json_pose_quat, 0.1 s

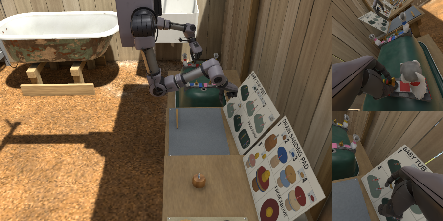R 465 -190 168, 0 0 -100, 84 54 0, 30, tips 15 15 124, 23 77 125, 5 43 74, -11 40 66, -27 38 59. L 353 484 54, 0 0 -100, -48 88 0, 2, tips 15 -36 124, 22 -60 125, 5 -46 63, -12 -43 56, -28 -40 51. Base. Camera 140 -1526 1111, -1 80 -60, 100 -1 -3
{"right": {"position": [0.465, -0.190, 0.168], "rotation": [0.000, -0.477, -0.879, 0.001], "gripper": 0.030, "thumb": [0.015, 0.015, 0.124], "index": [0.023, 0.077, 0.125], "middle": [0.005, 0.043, 0.074], "ring": [-0.011, 0.040, 0.066], "little": [-0.027, 0.038, 0.059]}, "left": {"position": [0.353, 0.484, 0.054], "rotation": [0.002, -0.246, 0.969, -0.002], "gripper": 0.002, "thumb": [0.015, -0.036, 0.124], "index": [0.022, -0.060, 0.125], "middle": [0.005, -0.046, 0.063], "ring": [-0.012, -0.043, 0.056], "little": [-0.028, -0.040, 0.051]}, "base": [0.000, 0.000, 0.000]}

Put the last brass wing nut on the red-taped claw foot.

{"right": {"position": [0.465, -0.189, 0.168], "index": [0.024, 0.077, 0.125], "ring": [-0.012, 0.041, 0.065], "little": [-0.027, 0.038, 0.060]}, "left": {"position": [0.353, 0.485, 0.049], "rotation": [0.002, -0.245, 0.969, -0.001], "gripper": 0.000, "thumb": [0.018, -0.050, 0.119], "index": [0.021, -0.046, 0.120]}}
